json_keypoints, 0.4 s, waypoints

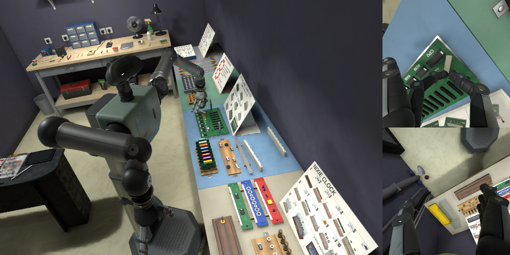R 429 -523 452, 0 0 -100, 0 100 0, 126, tips 0 -75 145, 23 74 147, 0 74 147, -23 74 147. L 123 754 61, -1 -5 -100, 36 93 -5, 0, tips 0 13 142, 23 -97 134, 0 -4 141, -23 -98 133. Base. Camera 789 -895 1188, -35 73 -59, 93 34 -13
{"right": {"points": [429.0, -522.8, 571.5, 428.7, -595.8, 451.5, 428.8, -449.7, 451.5], "thumb": [0.0, -75.3, 145.1], "index": [23.0, 73.6, 146.7], "middle": [0.0, 73.6, 146.7], "ring": [-23.0, 73.6, 146.7]}, "left": {"points": [125.1, 760.2, 181.1, 127.1, 763.3, 60.8, 119.8, 744.7, 61.8], "thumb": [0.0, 13.5, 142.1], "index": [23.0, -97.2, 134.0], "middle": [0.0, -3.7, 141.1], "ring": [-23.0, -98.3, 132.9]}, "base": [0.0, 0.0, 0.000]}

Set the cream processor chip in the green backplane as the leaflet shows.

{"right": {"points": [429.0, -522.9, 571.4, 428.8, -595.8, 451.3, 428.9, -449.7, 451.5]}, "left": {"points": [127.6, 760.3, 167.5, 133.8, 771.6, 46.6, 116.2, 736.2, 48.9], "thumb": [0.0, 19.4, 144.8], "index": [23.0, -102.7, 128.7], "middle": [0.0, -17.9, 146.4], "ring": [-23.0, -102.6, 129.1]}, "base": [0.0, -0.1, -0.001]}
